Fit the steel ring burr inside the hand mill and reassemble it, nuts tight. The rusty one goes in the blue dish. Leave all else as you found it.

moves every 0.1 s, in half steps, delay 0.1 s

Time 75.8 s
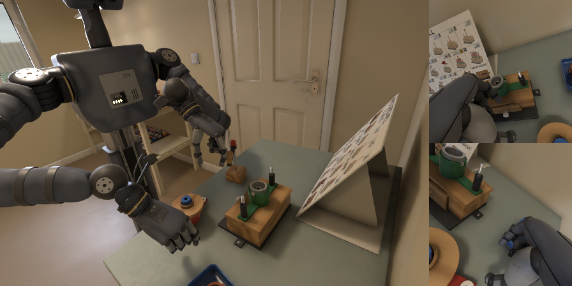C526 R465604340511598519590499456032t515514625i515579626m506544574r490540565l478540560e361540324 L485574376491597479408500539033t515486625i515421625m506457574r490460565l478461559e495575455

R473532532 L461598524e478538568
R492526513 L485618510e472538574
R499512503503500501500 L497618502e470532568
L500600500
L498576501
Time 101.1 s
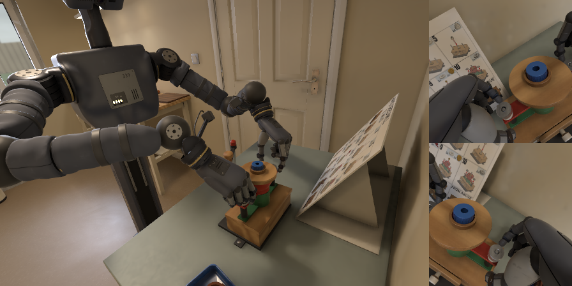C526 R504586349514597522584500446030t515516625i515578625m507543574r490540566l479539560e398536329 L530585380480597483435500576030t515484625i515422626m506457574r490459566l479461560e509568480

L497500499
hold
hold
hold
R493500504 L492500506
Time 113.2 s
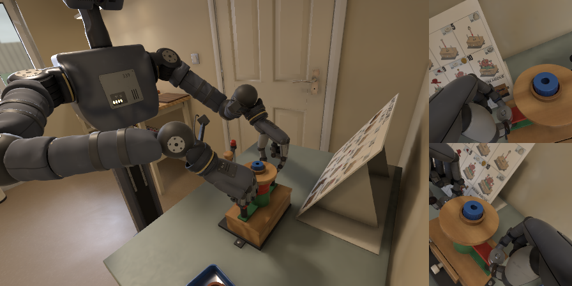C526 R506587348508597525595500469009t515530624i518565626m507544568r490540561l479540555e399535330 L531586378485597478417500556009t515470624i518435625m506456570r490460562l479460556e507571476

Ri502472488m500500497r500501497l500500498 Lm500500497r500500497l500500498
Lm500500497l500500498
Rm500501497l500501498 Lt504474490m500500497r500499497l500499498
hold
R500500500500508500500t505527490r500501499l500501499 L499498498499508498500m500499498l500499498
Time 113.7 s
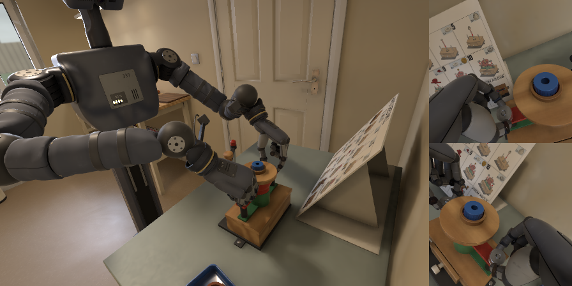C526 R506586348508597525595500469009t514530624i516565626m507545563r490541557l478541551e399535330 L531586378485596478417500556009t515469624i518434625m506456565r490459557l479460552e507571476

R498500501498522501500 L501500497499522498500m500499498r499499499
R497500499498532501500 L501500497500532500500
R497500499500534500500t507527490r499501499 L501498497500536500500
R497500499500536500500 L501498497500536500500r500498499l500499500
R497500499500536500500 L501498497500536500500
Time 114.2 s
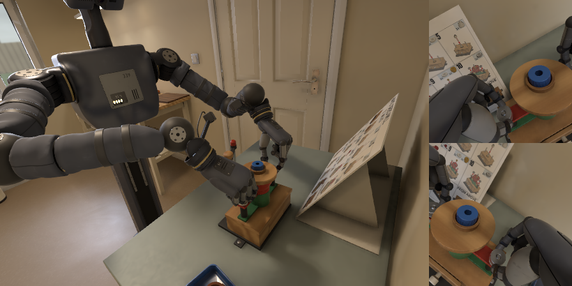C526 R506586349514597522584500446009t511530624i517565626m507545563r490542556l478541551e400536330 L531586378481597483435500576010t518470624i518435625m506455563r490458556l478459551e509568479

R497500499500536500500 L499498498500536500500
R497500499500538500500t511527490r500501500 L499498498500536500500
R496500498500530500500 L499498498500528500500
R496498498499516498500
Rt513527489
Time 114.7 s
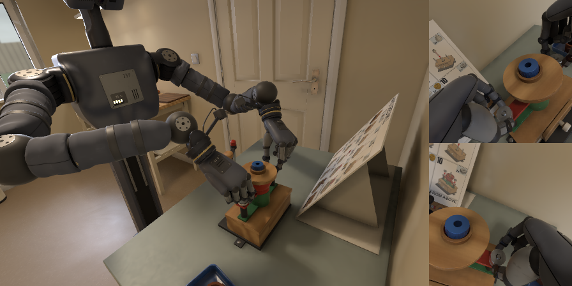C526 R506586349519597518568500426009t510530624i517565626m507545563r490543556l478542551e402537332 L531586378477597488456501590009t520469624i518435625m506455563r490457556l478458551e512565478

hold
Lt497474490
Rt507514496i501485495 Lt498486496i500513496
Rt499500500i500499500 L497498499500502500500t501500500i500501500
Rt499499500i500501500 Lt500501500i501499500
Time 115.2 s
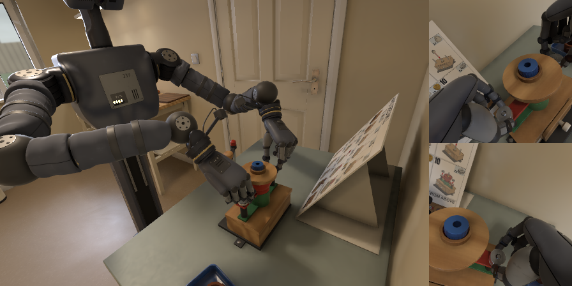C526 R506586349520596517567500426011t511529624i518566626m507545563r490543556l478542551e402537332 L531586377477597488456501590011t520470624i516434625m506455563r490457556l478458551e512565478

R497500499t500498500i500503500 Lt500502500i501497500
Rt500497500i500503500 Lt500503500i501497500
Rt502491500i500507500m500499503r500499502l500499501 Lt499510500i500492500m500501503r500501502l500501501
Rt503491500i499508499m500500506r500500504l501497503 Lt497509500i499493500m500500506r500502505l501502505
Rt503493500i498505499m500500506r500499504l501498505 Lt496506500i498497500m500501507r500501504l500501503
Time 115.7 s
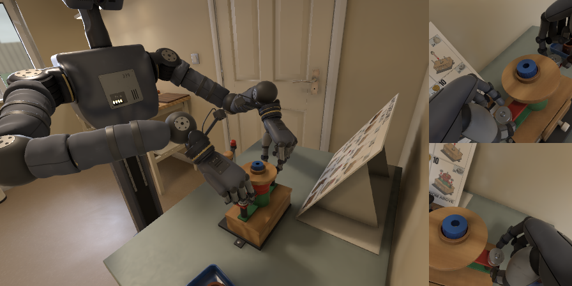C526 R505586348520597517567500426021t511522624i518573626m507544565r490542557l478541552e402537332 L531586377477597488456501590021t520478624i518427625m506456565r490457557l478459552e512565478

Rt502497501i498501500m499500506r500497504 Li498500500m500500506r500503504l501502503
Rt502499500m499499505r500498504l500500502 Lt498501500i499500500m500500505r500502504l501502503
R500492500t501500500r500499505l500500502 L500494500
R500478500m500500502r500501503 L500480500r500500502
R500464500r500500502l501500502 L500464500t499500500i499500500m500500501r500500502l500500501
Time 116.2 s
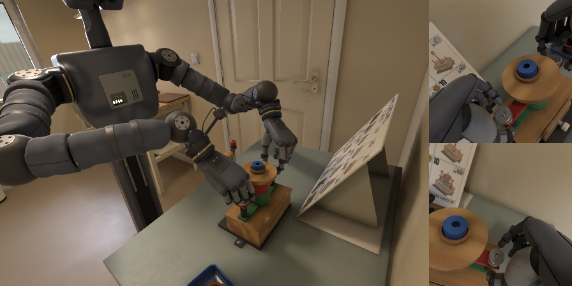C526 R505584349520597517567499426026t514518624i515575626m506543573r490540565l478539557e402536332 L531584377477597488456501590026t516481624i516425625m506456574r490460564l479462558e512564478

R500456500r500500501 L498454501l500500501
R500462500l500500502 L498462501
R500478500 L500480500r500499501l500499501
Rl500500501
hold
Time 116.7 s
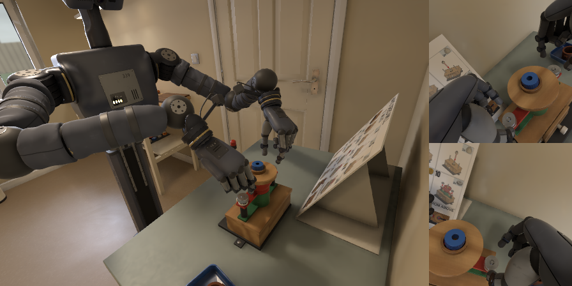C526 R505577349520597517567499426026t514518624i515575626m506544574r490540566l478539560e403533331 L531577377477597488456501590026t515481624i515425625m506456574r490460566l478461559e514562477

hold
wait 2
Rt500497501i500505501m500500505
Rt500488502i501515501m499502521
Rt501478501i503521500m498522542
Rt501475498i506521498m499555543
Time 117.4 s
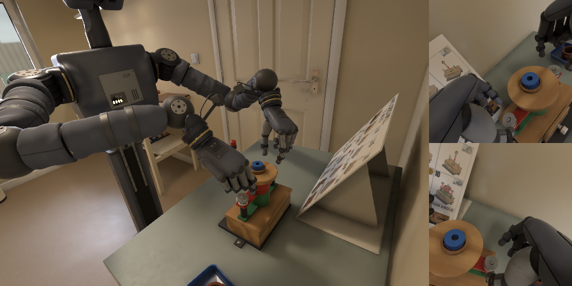C526 R505577348520597517567500426040t514510626i516587627m505544590r490540566l478539560e403533331 L531577377477597488456501590026t515481624i515425625m506456574r490460566l478461559e514562477

Ri505515497m500553526
Ri505508498m502535506
Rt500497499m502516500
hold
hold
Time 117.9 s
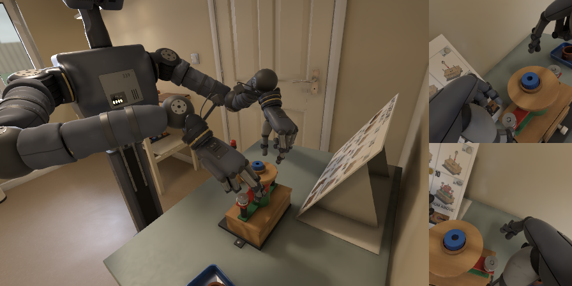C526 R505577349520597517567500426096t515488623i524606624m506604625r490540566l478539560e403533331 L531577377477597488456501590026t515481624i515425625m506456574r490460566l478461559e514562477

hold
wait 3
R498470501t500506501i500496501m500498500 L501494512500498500500
R498440508501498502500t500515501i500485501m500489499 L502490525500494500500
R499426539497488502500t500515501i500485501m500489500 L502486539500490500500
R498436573495476503500t500512500i500488500m500488500 L502486549501488502500
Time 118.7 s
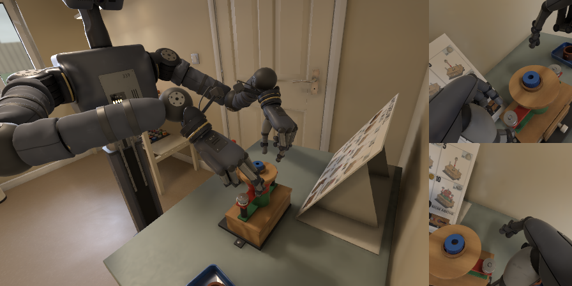C526 R505570350519597518568500427083t515499624i524595626m506599625r490540566l478539560e404528330 L531576381478597488454501589026t515481624i515425625m506456574r490460566l478461559e514562481

R498474602493466504500t500513500i500488500m500488500 L504482557500486500500
R498516616492462506500t500514500i500488500m500488500 L505480562500484500500
R498538624492460506500t500513500i500488500m500488500 L506478563500484500500
R498542624492458506500t500509500i500494500m500488500e543520532 L505478562501486502500
R496542625492458506500t500502500i500495500m500489500e547522538 L504480557501486502500
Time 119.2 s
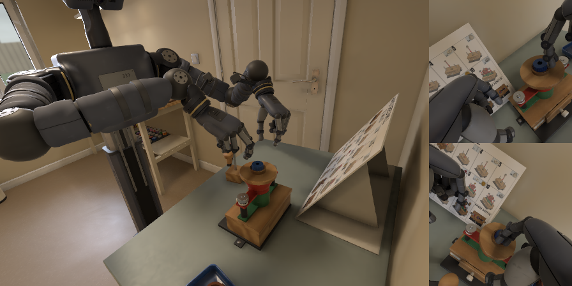C526 R505568375511598515586499449048t515517624i524577625m506582625r490540566l478539560e411526334 L532571394479597485443501582026t515481624i515425625m506456574r490460566l478461559e514560493

R496542620493460504500t500502500i500496500m500495500e545520539 L503484548500488500500
R496534603495468503500i500498500e543512539 L502488539500490500500
R497526579495474503500t500512498i499494499m500496499r500500498l501500498e534510533 L502490528501492502500
R499514542t500503499i500498499m500498499r500500499l501500500 L501494516
R499506513t500498500i500501500m500499500r500500501
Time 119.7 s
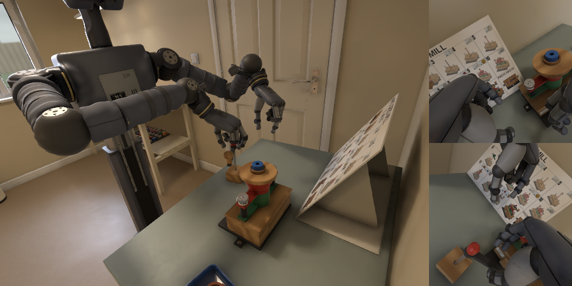C526 R503578405502599510598500481028t515527624i523569625m506570625r490540565l479539559e423531345 L533567407481597483434500575026t515481624i515425625m506456574r490460566l478461559e513557505

Rm500501501r500500501l500500501
Ri500501501
hold
R500498500500498500500
hold
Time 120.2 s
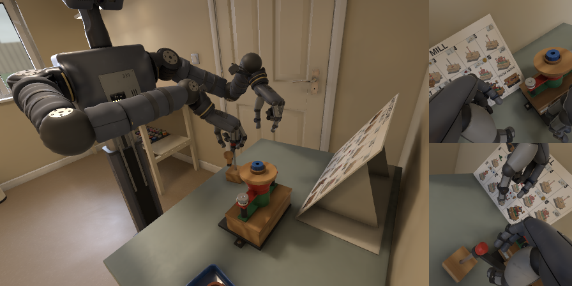C526 R503578405502599511598500481034t515522624i523571626m506571625r490540566l479539560e423531345 L533567407480597483434500575026t515481624i515425625m506456574r490460566l478461559e513557505

L503500501
hold
hold
hold
R502512503497504502500t500504501i500494500m500495500
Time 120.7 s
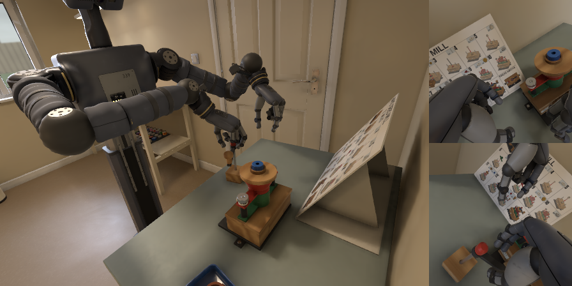C526 R503578405502599511598500482034t515522624i523571626m506571625r490540566l479539560e423531345 L534567407480597483434500575026t515481624i515425625m506456574r490460566l478461559e513557505

R504524507495506503500
R503530508495504503500t500505500i500493500m500494500
R502528503t500506500i500494500m500494500
R501520502498502501500t500506500i500494500m500494500
R500512500t500505500i500493500m500494500
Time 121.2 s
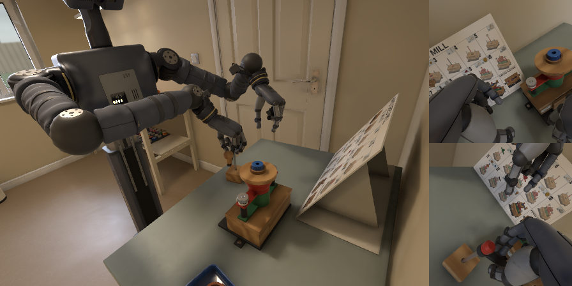C526 R504584406500600508598502479018t515529625i523562626m506563626r490540566l479539560e425533347 L534567407480597483434500575026t515481624i515425625m506456574r490460566l478461559e513557505

R497506499t500506500i500493500m500494500
Rt500506499i500498499m500494499
Rt500503499i500496499m500499499
R500502500t500507497i499494498m500498498r500500499l500500499
Rt500511497i499492498m500496498r500500497l501500497
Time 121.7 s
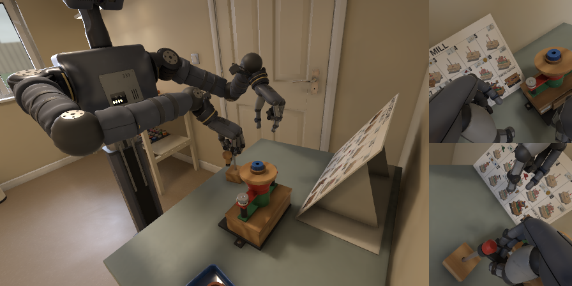C526 R504585406500600507598502478011t515532625i524557626m506558625r490540566l479539559e425533348 L534567407480597483434500575026t515481624i515425625m506456574r490460566l478461559e513557505

hold
Rr500500497l501501497
Rr500500497
Rt501510497m499496498r500500497l500500498
Rr500500497l500500498
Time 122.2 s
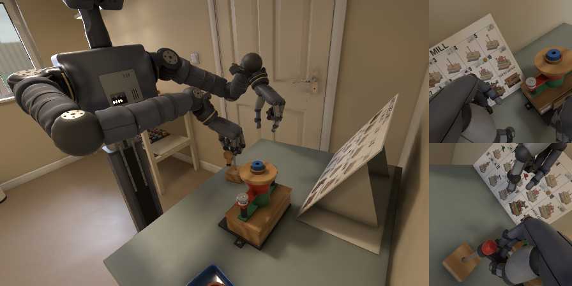C526 R504585406500600507598502478010t515533625i525557626m507558625r490540561l479540555e425533348 L534567407480597483434500575026t515481624i515425625m506456574r490460566l478461559e513557505

R500498500499500498500
R500490507493500497500r500501497l500501498
R502480513486500497500
R503470515486500497500
R502462511490500499500r500501499l500501499
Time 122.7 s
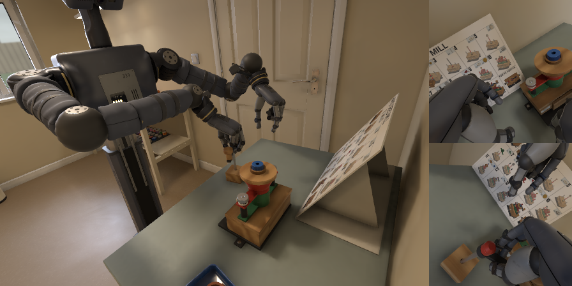C526 R505582408501600500597499478010t515532625i525557626m506557625r490541558l479540552e428530350 L534567407480597483434500575026t515481624i515425625m506456574r490460566l478461559e513557505

R502446499494502499500
R502430482497504499500
R507422450498514501500r499501499l500501499e491462482
R513420419500524500500
R519418401500530500500
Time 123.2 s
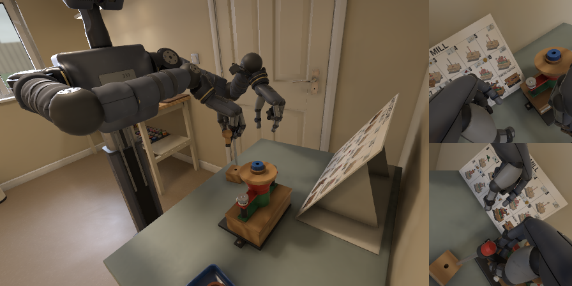C526 R506564398501600497595498468010t515532625i525557626m506558625r490542556l478542551e427521347 L534567407480597483434500575026t515481624i515425625m506456574r490460566l478461559e513557505

R519416399500532500500
R517414400500532500500
R517416402500530500500
R515424411500528500500
R515432421500526500500
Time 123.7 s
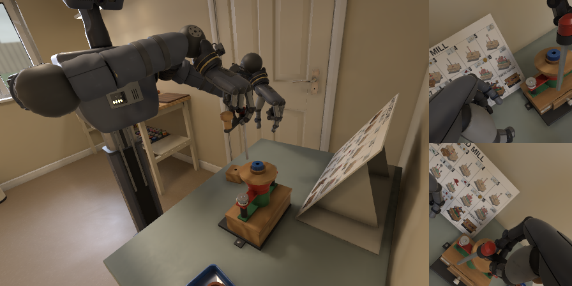C526 R511543372500600497582498443010t515532625i525557626m506558625r490542556l478542551e423508344 L534567407480597483434500575026t515481624i515425625m506456574r490460566l478461559e513557505

R512444435500520500500
R510456446500516500500
R505476461497512499500
R504494473497508499500
R501510487500504500500t502511497i498493497m500497499r500501499
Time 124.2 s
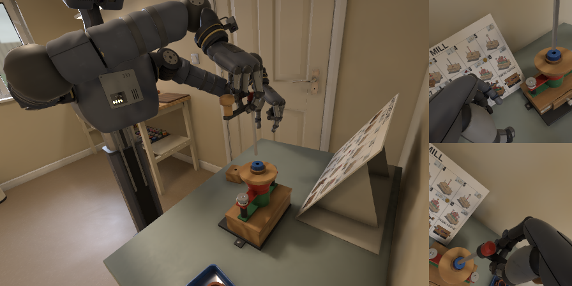C526 R513534359500600497574498433010t515532625i525557626m506558625r490542556l478542551e423503344 L534567407480597483434500575026t515481624i515425625m506456574r490460566l478461559e513557505

R499516496500502500500
R500516500
R500510500
hold
hold
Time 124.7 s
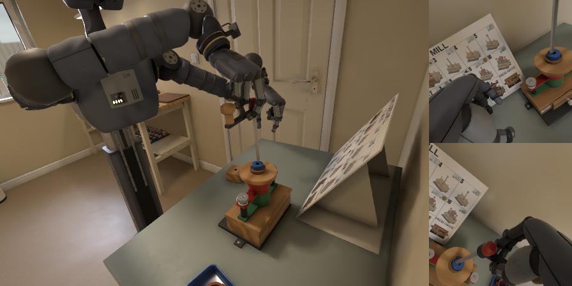C526 R513537359500600497573498432010t515532625i524557626m506558625r490543556l478542551e423504344 L534567407480597483434500575026t515481624i515425625m506456574r490460566l478461559e513557505

hold
hold
hold
R501498502
hold
hold
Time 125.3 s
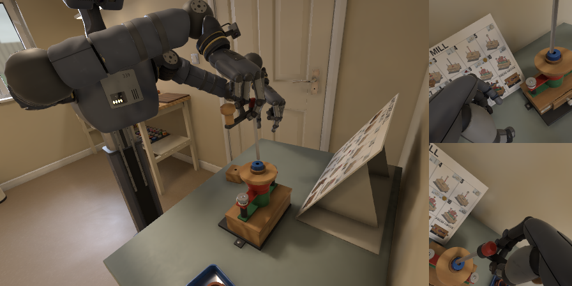C526 R514537359500600497573498432010t515532625i524557626m506558625r490543556l478542551e423504344 L534567407480597483434500575026t515481624i515425625m506456574r490460566l478461559e513557505

hold
hold
Re503510501
R499498498
R498500497
R496500493
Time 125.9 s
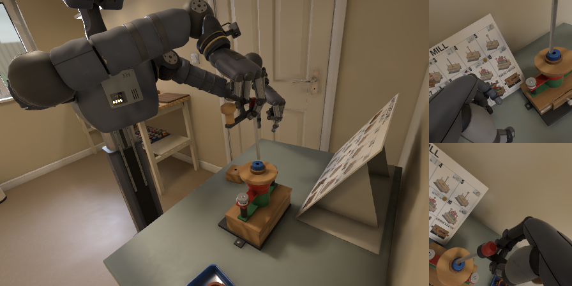C526 R514537359500600497573498432010t515532625i524557626m506558625r490543556l478542551e423506344 L534567407480597483434500575026t515481624i515425625m506456574r490460566l478461559e513557505

R496502493
R496502493t503511497
R497502495
R495502496
R496502498
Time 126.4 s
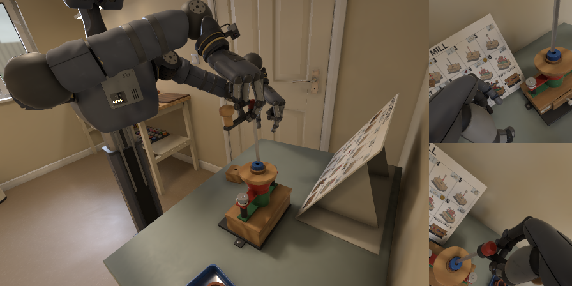C526 R513537357500600497573498432010t516532625i524557626m506558625r490543556l478542551e422506342 L534567407480597483434500575026t515481624i515425625m506456574r490460566l478461559e513557505

R499502498
R499504498
R500506500
R500508500
R500508500
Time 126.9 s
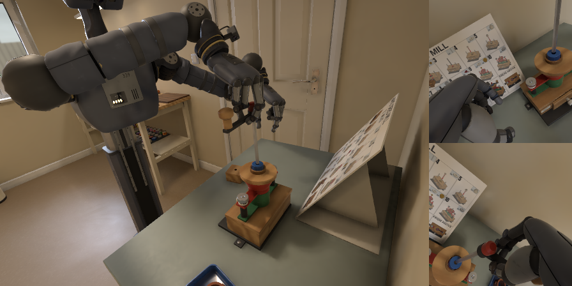C526 R513539357500600497573498432010t516532625i524557626m506558625r490543556l478542551e422507342 L534567407480597483434500575026t515481624i515425625m506456574r490460566l478461559e513557505

R498506501
hold
hold
hold
R500490500
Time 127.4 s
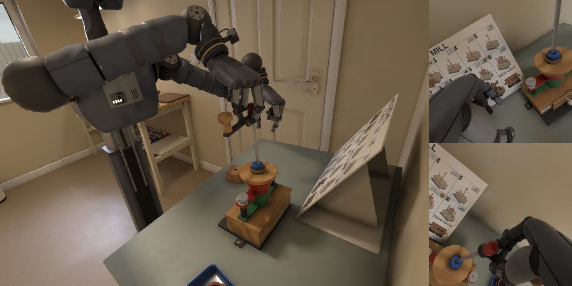C526 R512540357500600497573498432010t516532625i524557626m506558625r490543556l478542551e422507342 L534567407480597483434500575026t515481624i515425625m506456574r490460566l478461559e513557505

R500482500
R500484500
R500492500
R501496502500502500500
R502498503499502503500
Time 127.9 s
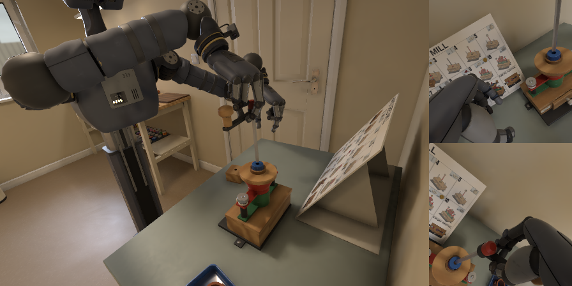C526 R513537357500600497573498431010t516532625i524557626m506558625r490543556l478542551e422506343 L534567407480597483434500575026t515481624i515425625m506456574r490460566l478461559e513557505

R502498506
R503498508499502503500
R503498508498504504500
R503498508
R503498508499502503500
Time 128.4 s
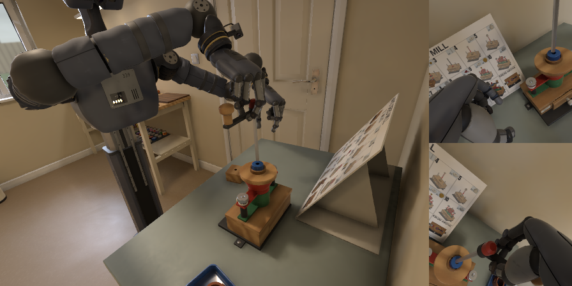C526 R513537359497600496571499430010t516532625i524557626m506558625r490543556l478542551e424505345 L534567407480597483434500575026t515481624i515425625m506456574r490460566l478461559e513557505

R502498503499502503500
R501498502
hold
hold
hold
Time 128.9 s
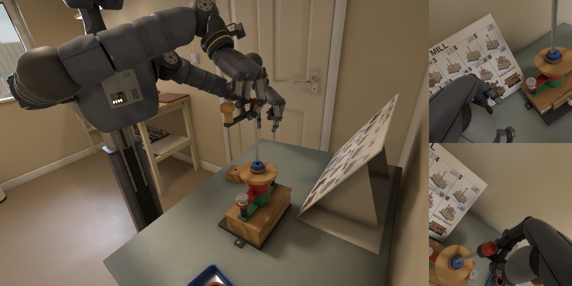C526 R514537359495600495571500429010t516532625i524557626m506558625r490543556l478542551e425504346 L534567407480597483434500575026t515481624i515425625m506456574r490460566l478461559e513557505

R499498498
hold
R499500496
R498502494
R498502494
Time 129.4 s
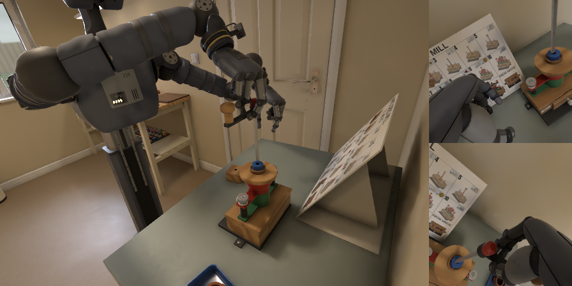C526 R514537358495600495571500429010t516532625i524557626m506558625r490543556l478542551e425504346 L534567407480597483434500575026t515481624i515425625m506456574r490460566l478461559e513557505

R498502497
R498502497
R499504498
R500506500
R500508500
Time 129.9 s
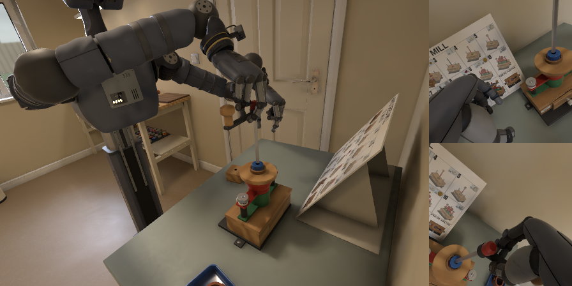C526 R514538358495600495571500429010t516532625i524557626m506558625r490543556l478542551e425505345 L534567407480597483434500575026t515481624i515425625m506456574r490460566l478461559e513557505

R498508501
hold
hold
hold
R500506500
R500512500
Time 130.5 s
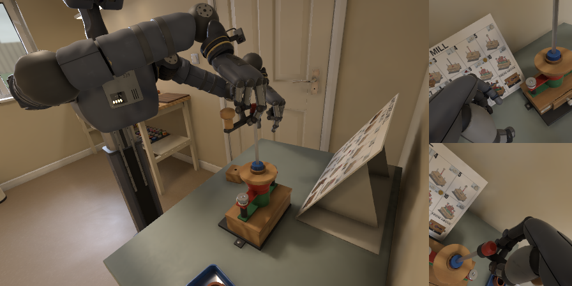C526 R513540358495600495571500429010t516532625i524557626m506558625r490543556l478542551e425506345 L534567407480597483434500575026t515481624i515425625m506456574r490460566l478461559e513557505

R500512500
R500508500
R498508501
R498510501
hold
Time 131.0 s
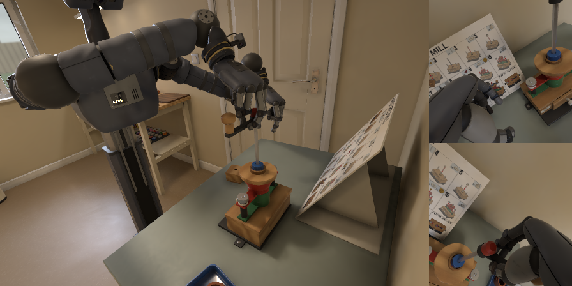C526 R513543358495600495571500429010t516532625i524557626m506558625r490543556l478542551e424507345 L534567407480597483434500575026t515481624i515425625m506456574r490460566l478461559e513557505

hold
hold
R500512500
R502526499
R503538501499500503500
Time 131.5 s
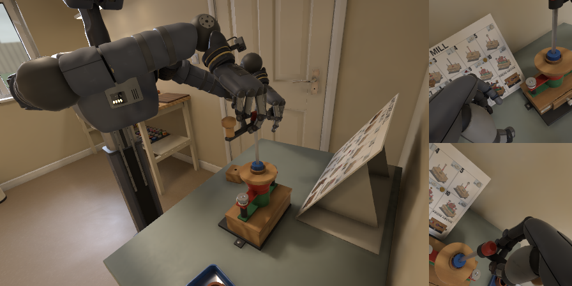C526 R514546358495600495571500429010t516532625i524557626m506558625r490543556l478542551e425509345 L534567407480597483434500575026t515481624i515425625m506456574r490460566l478461559e513557505

R503544501499498503500
R502546503498492501500
R500542500500490500500
R500532500500496500500
R498522501500506500500
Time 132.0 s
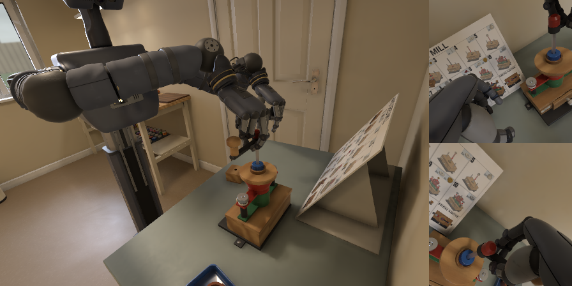C526 R514557358494600495574501433010t516532625i524557626m506558625r490543556l478542551e424514344 L534567407480597483434500575026t515481624i515425625m506456574r490460566l478461559e513557505

R498516504500514500500
R498512504500518500500
R497506502500514500500t501512496i499494498m500496498
hold
hold
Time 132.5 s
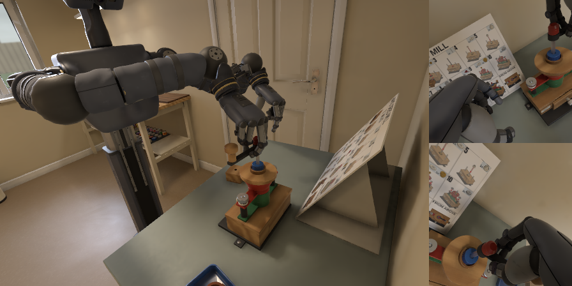C526 R514560358493600495566501425010t516533624i524557626m507558625r490543556l478542551e426515346 L534567407480597483434500575026t515481624i515425625m506456574r490460566l478461559e513557505

hold
hold
R500512500500494500500
R502526499500488500500
R501528497500488500500
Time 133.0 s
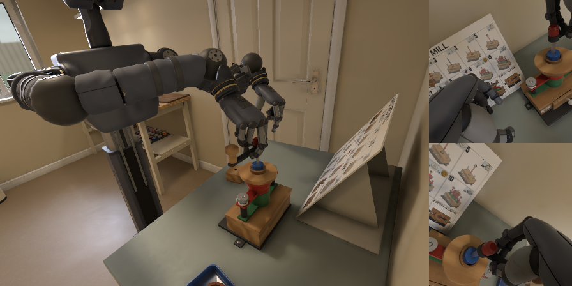C526 R514562358493600495568501427010t515533624i524557626m507558625r490543556l478542551e426516346 L534567407480597483434500575026t515481624i515425625m506456574r490460566l478461559e513557505

R502520499500490500500
R500514500
R500510500
R498508501500504500500
R498508501500506500500
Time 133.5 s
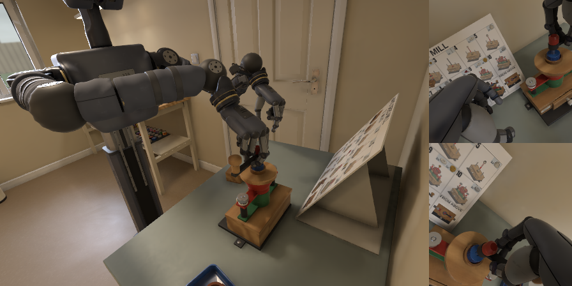C526 R514567358493600495572501430010t515533624i524557626m507558625r490543556l478542551e425519345 L534567407480597483434500575026t515481624i515425625m506456574r490460566l478461559e513557505

R498506501
R498502501500502500500
hold
hold
R500508500t502511497i498493498e501514502
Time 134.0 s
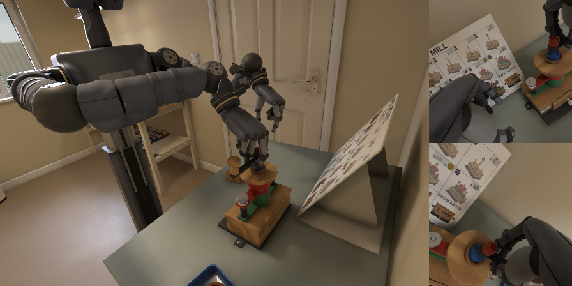C526 R514568358493600495570501429010t515533624i525557626m507558625r490543556l478542551e425519345 L534567407480597483434500575026t515481624i515425625m506456574r490460566l478461559e513557505

R500516500e501516502
R500514500
hold
hold
hold
Rt501506499i499496499m500498499
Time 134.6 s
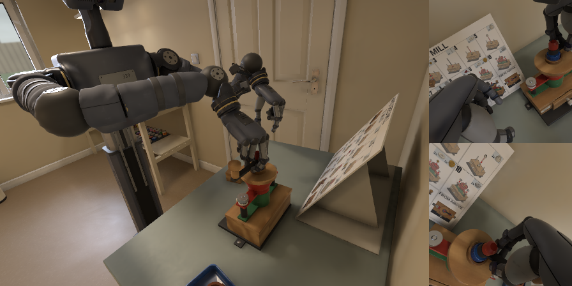C526 R514570358493600495570501429010t516533624i524557626m507558625r490543556l478542551e425521345 L534567407480597483434500575026t515481624i515425625m506456574r490460566l478461559e513557505

Rt499500500i500499500m500500501
Rt500499500i500501500m500502500
Rt500498500i500503500m500503500
Rt500497499i500504499m500504499
Rt500493500i500511500m500508500r500499502l500499501
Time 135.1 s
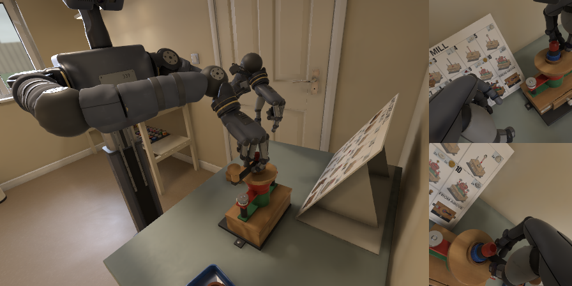C526 R514570358493600495570501429015t515530625i524559626m507560626r490543556l478542551e425521345 L534567407480597483434500575026t515481624i515425625m506456574r490460566l478461559e513557505

Rt500486500i500517499m500515500r501497503l501497503
Rt500489500r500498506l501498506
Rt500494500r500499504l501498505
Ri500502500l500500502
Rr500500502l500500502
